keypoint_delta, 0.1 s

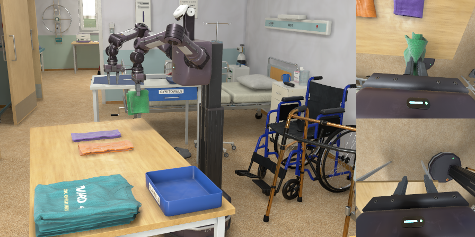R -430 467 2569, 0 100 0, 91 0 41, 44. L -231 468 2217, 0 100 0, -33 0 94, 10. Base. Camera 1530, 0 27 96, 100 0 0

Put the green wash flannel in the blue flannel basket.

R499500501 L499500502502499495499499503 B503533500
